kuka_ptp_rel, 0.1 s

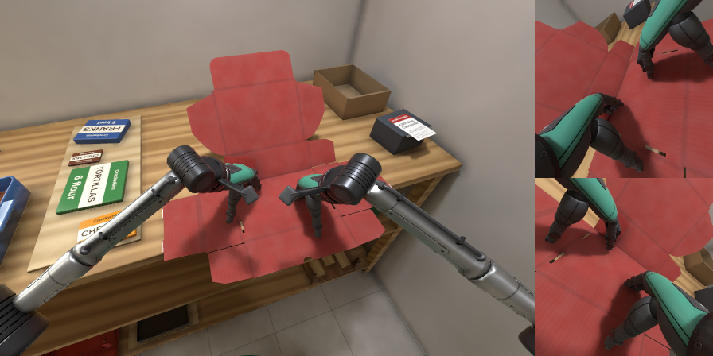R joints 34 35 -47 117 29 -81 37, 442 -75 873, -9 -2 -100, 94 32 -9, 96, tips 15 -12 123, 21 103 125, 4 107 126, -12 107 122, -28 104 103. L joints 29 33 -39 114 31 -73 20, 469 79 875, 0 0 -100, -88 47 0, 96, tips 15 12 123, 21 -105 124, 4 -107 125, -12 -105 122, -28 -104 102. Torso joints 289. Base. Head 3 43. Camera 114 3 1344, 68 3 -73, 5 -100 0

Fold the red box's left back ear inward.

L: PTP_REL {A1 -0.80, A2 2.51, A3 0.96, A4 1.04, A5 3.74, A6 1.53, A7 -3.58}
